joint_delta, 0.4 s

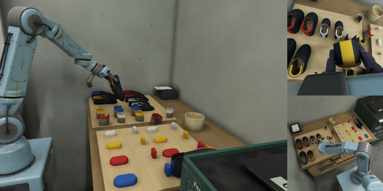R joints -20 12 25 115 -87 45 64, 508 259 182, 77 -3 -64, 24 -92 32, 50. Torso joints 343. Camera 357 -820 416, 29 92 -28, 96 -29 3

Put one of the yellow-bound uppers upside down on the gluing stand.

R502531482509465475775498
